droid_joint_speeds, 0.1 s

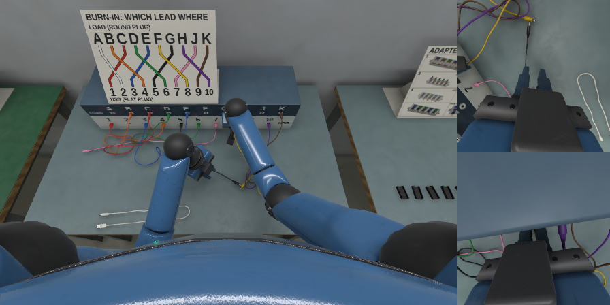R joints -23 23 78 -8 -81 23, 618 -22 57, 37 0 -93, 0 -100 0, 13. L joints -17 -5 126 14 -111 -102, 383 69 115, 10 -26 -96, -81 54 -23, 21. Torso joints 696. Base. Head 0 62. Camera 93 0 803, 47 0 -88, 0 -100 0

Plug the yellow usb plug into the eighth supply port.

[0.02, 0.08, -0.13, 0.01, 0.05, -0.01, 1.00, 0.00, 0.01, -0.02, 0.00, 0.00, 0.00, 0.78, 0.000, 0.000, 0.000, 0.00, 0.00, 0.00]
